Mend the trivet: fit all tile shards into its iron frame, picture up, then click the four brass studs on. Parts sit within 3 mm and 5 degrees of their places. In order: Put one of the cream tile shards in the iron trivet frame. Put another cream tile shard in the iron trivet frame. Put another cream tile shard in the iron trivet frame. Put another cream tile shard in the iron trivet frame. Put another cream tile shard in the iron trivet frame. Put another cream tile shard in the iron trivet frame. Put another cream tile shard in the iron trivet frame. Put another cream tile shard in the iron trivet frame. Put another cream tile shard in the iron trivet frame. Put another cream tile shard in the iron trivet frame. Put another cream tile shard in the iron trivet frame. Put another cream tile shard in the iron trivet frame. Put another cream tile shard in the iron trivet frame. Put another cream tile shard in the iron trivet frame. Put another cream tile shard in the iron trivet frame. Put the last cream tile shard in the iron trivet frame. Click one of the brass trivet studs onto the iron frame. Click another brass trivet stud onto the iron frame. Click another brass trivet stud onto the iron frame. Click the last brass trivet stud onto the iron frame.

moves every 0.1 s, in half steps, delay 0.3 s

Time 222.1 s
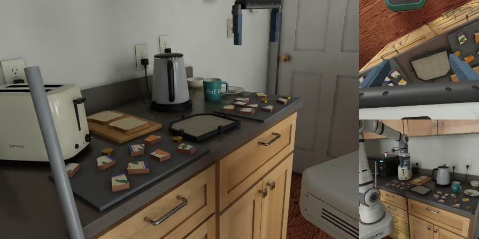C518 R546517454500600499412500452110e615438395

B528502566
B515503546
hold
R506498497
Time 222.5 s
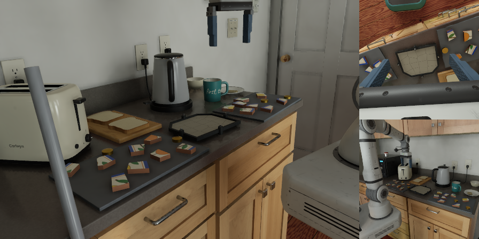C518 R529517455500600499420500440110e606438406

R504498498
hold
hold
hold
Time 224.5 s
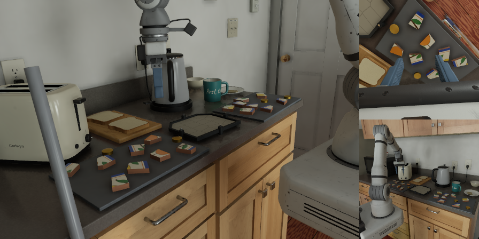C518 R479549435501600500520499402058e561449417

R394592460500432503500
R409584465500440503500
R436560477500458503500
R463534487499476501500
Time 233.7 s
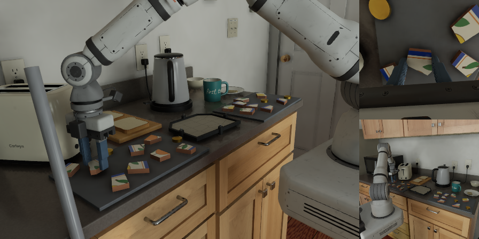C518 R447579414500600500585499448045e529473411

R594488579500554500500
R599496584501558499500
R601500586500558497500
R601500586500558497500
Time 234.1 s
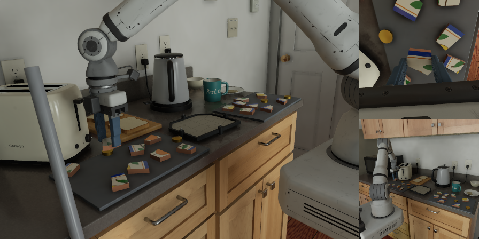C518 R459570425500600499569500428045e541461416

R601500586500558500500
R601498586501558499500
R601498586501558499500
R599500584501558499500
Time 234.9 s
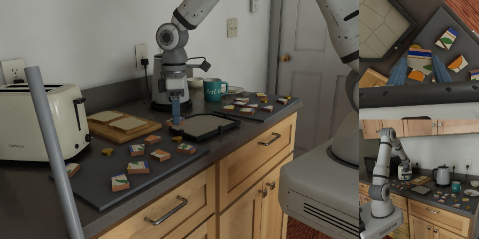C518 R500569459500600500494500400045e565449429

R589532577501552499500
R569530561501540499500
R543522539501524499500
R519512518500512500500
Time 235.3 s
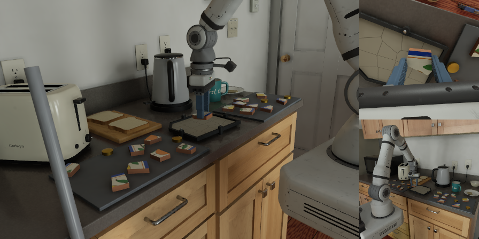C518 R520573476500600499455499411045e572448436

hold
R501500501
hold
hold
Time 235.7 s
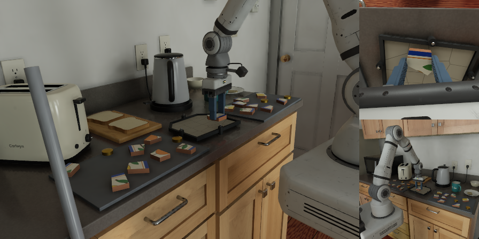C518 R528577483500600500441500420045e573449439

R500506500
R500514500
R500518497
R500516500
R500512500
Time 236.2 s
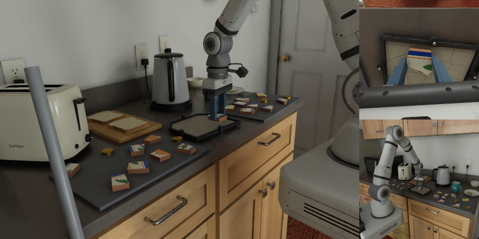C518 R528578483500600500441500420045e572449440

R500510500
R500508500
R500508500
R500508500
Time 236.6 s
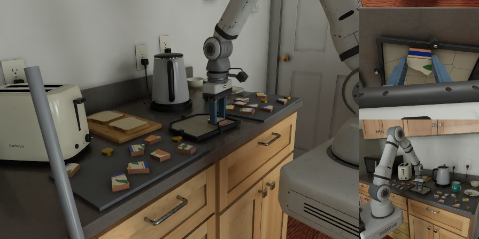C518 R528581483500600500441500419045e570450441

R501506499
hold
R501500499
hold
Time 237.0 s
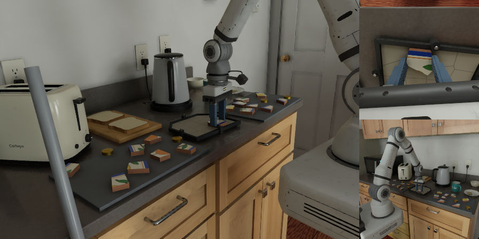C518 R528583483500600499441500419045e569451442

hold
R500500500501500499510
R500500500501500499504
R500500500500500500500
R500500500
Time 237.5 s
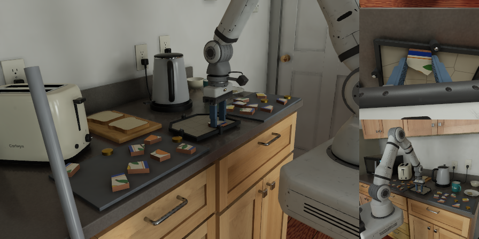C518 R529583483500600500441500419045e569451442

R500498500
R500488500
R500474500
R504450507
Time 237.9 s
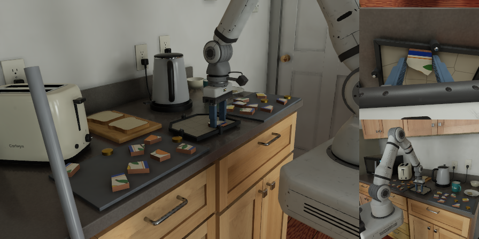C518 R529583483500600500441500419049e569451442

R510434521500498500500
R527440553500492500500
R543462583499488499500
R553484606499486499500
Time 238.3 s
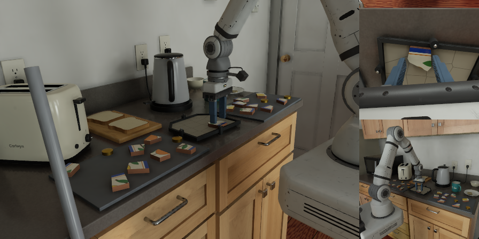C518 R529576484500600500441500419049e574448438

R555496616500486500500
R558500619501484499500
R559500620501484499500
R561502622501484499500
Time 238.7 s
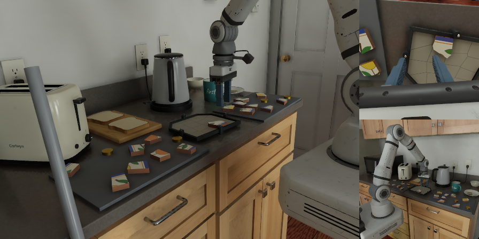C518 R538569501500600499448499415049e578449446

R559504620500484500500
R559512620500484500500
R558522619503484500500
R555530611503486500500
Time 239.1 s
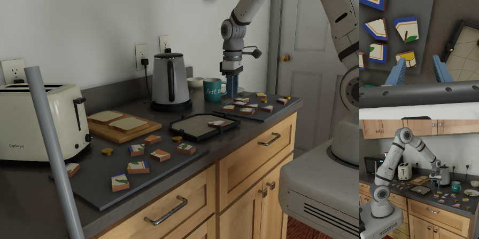C518 R550569526500600499458499409049e581456460

R549532597501488499500
R534526569501492499500
R518516539
R506506514501498501500
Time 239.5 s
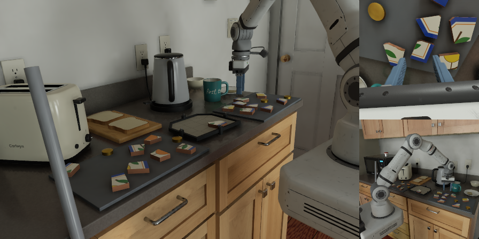C518 R561574549500600499468499405049e584467475

hold
R500500500
hold
hold
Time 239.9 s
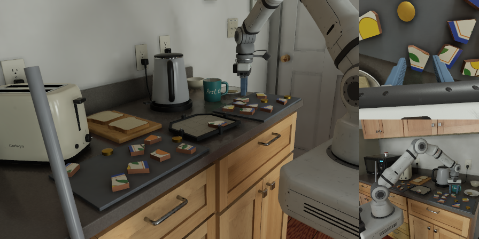C518 R565577556500600499471499404049e585470479

hold
R499512499
R500524497
R501532499
R500530500
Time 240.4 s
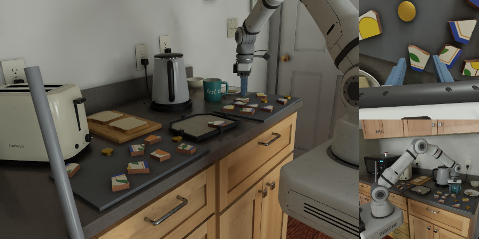C518 R565577556499600500471499404049e585470479

R500522500
R500512500501500499488
R500506500
R500502500500500500500
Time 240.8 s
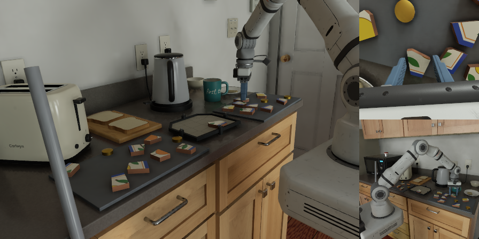C518 R565583556500600499471499404049e585473481

R500500500
R500498500
R500488500
R500474497500502500493
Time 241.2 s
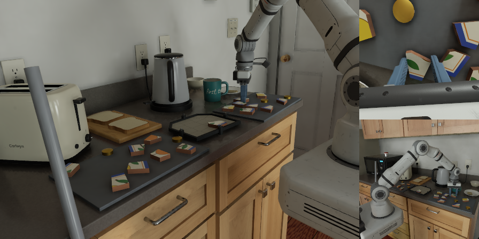C518 R565584556500600500471500404042e584473481

R496448490500506500504
R488428478500516500500
R469434448500540500500
R453458416500564500500
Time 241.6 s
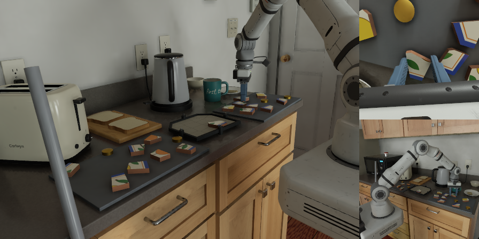C518 R565581556500600500470500405042e585470479

R440482392500582500500
R432492383500590500500
R431498378499594501500
R431502378499594501500
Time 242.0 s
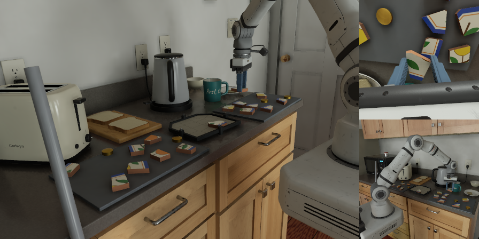C518 R558570544500600500441500419042e582460467

R431512378499594501500
R432522380499594501500
R434530387499588501500
R443532401499578501500
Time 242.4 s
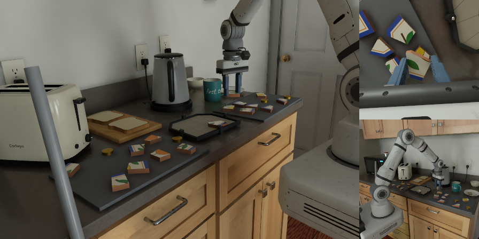C518 R544570519501600500404501472042e578453453

R459526430499556501500
R478516462499532501500
R491506486
R498502496500504500500
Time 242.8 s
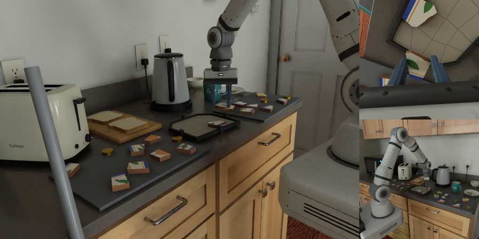C518 R531576497501600500405501530042e572451446

hold
hold
R500506500
R500514500
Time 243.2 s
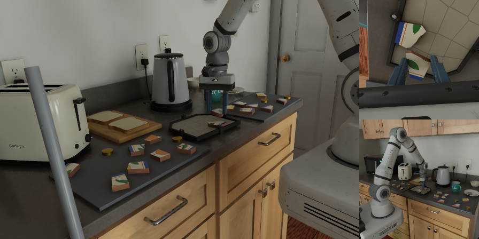C518 R529577494500600500408500539042e572451445

R500518500
R501516501
R501512499
R503508497
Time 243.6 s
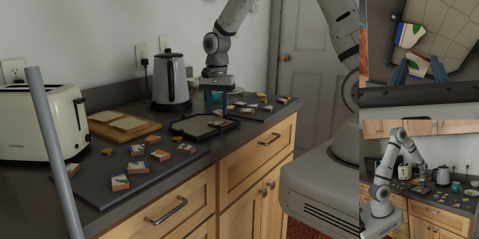C518 R529579494500600500408501539042e571452446

R501508499
R500508500
R500508500
R501506499
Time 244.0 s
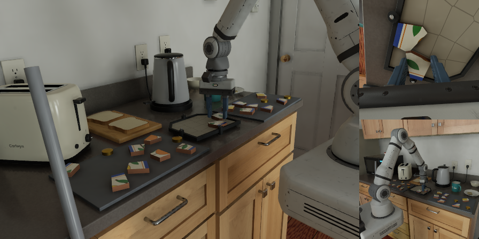C518 R530581494500600500408501539042e570453447

R503504500
hold
hold
hold
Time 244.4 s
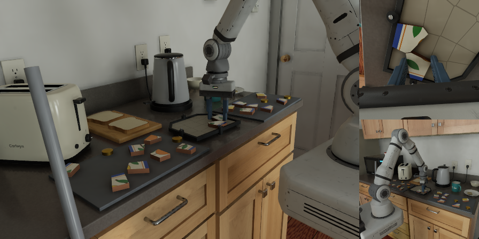C518 R530583494500600500408501539042e569453448

R500500500500500500510
R500500500500500500504
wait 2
R500494500
R500484500
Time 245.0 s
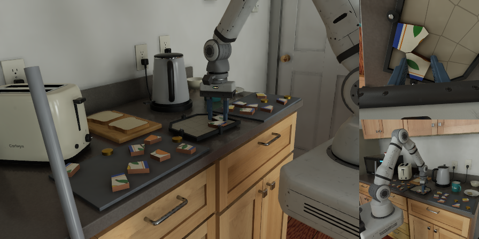C518 R530583494500600499408501539048e569453448

R504466501
R513444507
R537438522
R569454541500502500500
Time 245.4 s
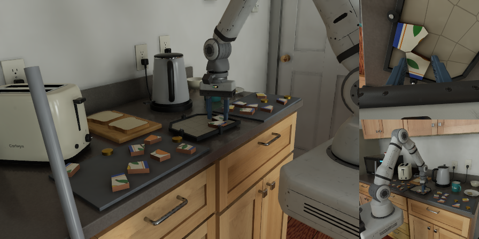C518 R530581494500600500408501539046e571452446

R596476556
R612492565500504500500
R619504570
R622514572
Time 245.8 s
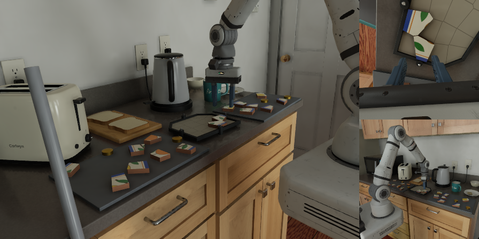C518 R539571500500600500408500540046e580448444

R619522570500502497500
R610528564
R586526549501502499500
R554520533
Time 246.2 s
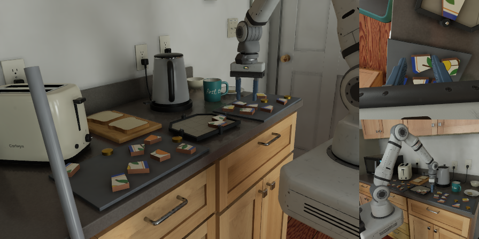C518 R563572514499600499409500541046e589449452

R524512515
R509504505
hold
hold
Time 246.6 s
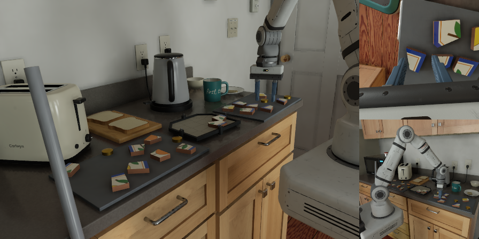C518 R579577522500600499409500542046e593452458

hold
R500512500
R500522500
R500528500
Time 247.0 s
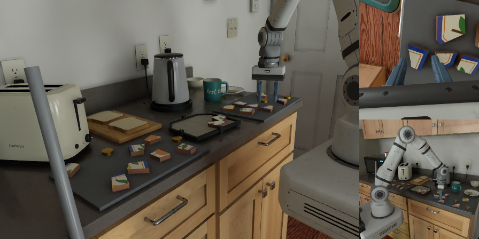C518 R579577523500600500409500542046e593452458

R500528500
R499522499
R500512500500500500489
R500504500
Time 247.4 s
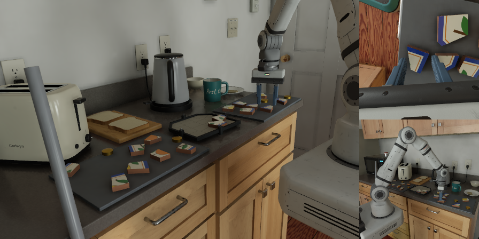C518 R579581523500600500409500542046e592454461

hold
hold
hold
hold
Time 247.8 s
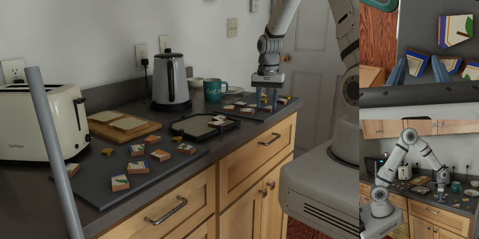C518 R579583523500600500409500542041e592455462

R500498500500500500493
R500490500500500500504
R500478500
R497456497500492500500
R491438492500480500500
R478444482500452500500
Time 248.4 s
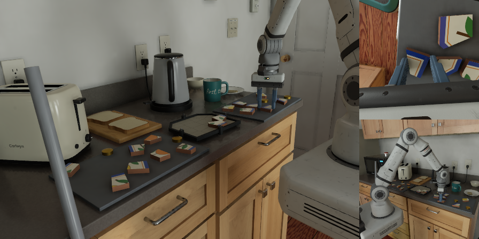C518 R579582523500600500409500542040e592454461

R468462472500424500500
R458484466499404499500
R455494463499394499500
R453500463500390500500
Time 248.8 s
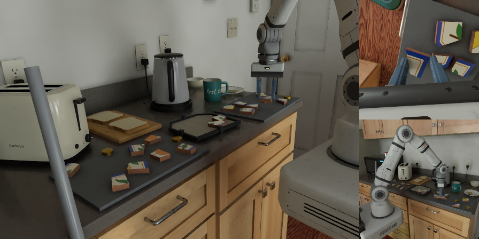C518 R576572520500600500402500520040e592449453

R453500463499388501500
R452500460499388501500
R452500460500388500500
R452500460500388500500
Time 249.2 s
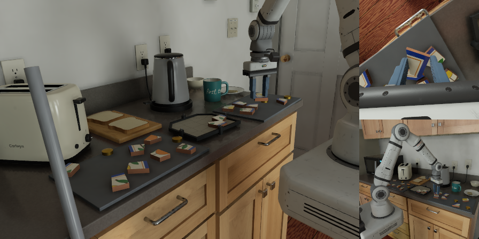C518 R567571513500600500415500448040e589448448

R453498463500386500500
R454500461500388500500
R454502461500388500500
R452508460500388500500
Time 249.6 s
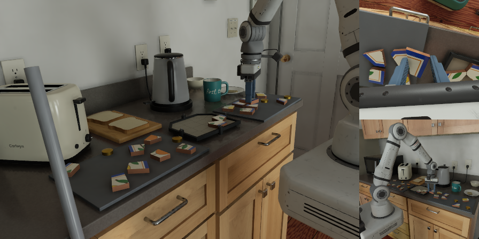C518 R557571505500600500477500403040e586447444

R454514461500388500500
R457522464497396500500
R461524468499408501500
R473518479500436500500
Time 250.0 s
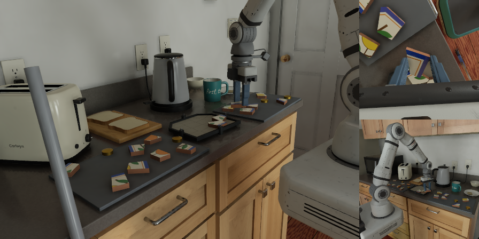C518 R548572497500600500554500416040e582447441

R486510486500464500500
R494504494500484500500
hold
hold
